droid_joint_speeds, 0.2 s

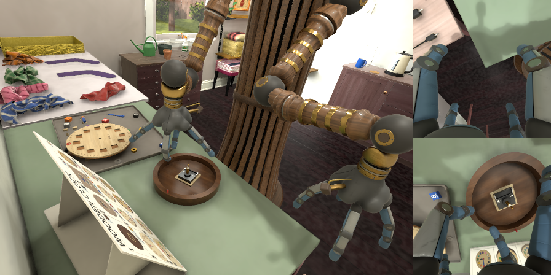R joints 24 23 -47 101 18 -115 8, 635 -120 95, 2 0 -100, 93 36 2, 57, tips 0 -38 179, 146 0 157, 0 38 179, -146 0 157. L joints -30 45 78 98 -45 -104 33, 629 439 106, 0 0 -100, 0 -100 0, 195, tips 0 110 179, 110 0 179, 0 -110 179, -110 0 179. Torso joints 431. Base. Camera 1187 284 603, -76 -37 -54, -50 86 10

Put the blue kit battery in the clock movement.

[0.73, 0.03, -0.41, 0.14, 0.15, -0.03, -0.55, 0.71, 0.000, 0.000, 0.000, 0.000, 0.000, 0.000, 0.000, 0.000, 0.000, 0.000, 0.000, 0.000, 0.00, 0.00, 0.00, 0.01, 0.00, -0.01, 0.00, 0.00, 0.000, 0.000, 0.000, 0.000, 0.000, 0.000, 0.000, 0.000, 0.000, 0.000, 0.000, 0.000, -0.004, 0.000, 0.000, 0.00]
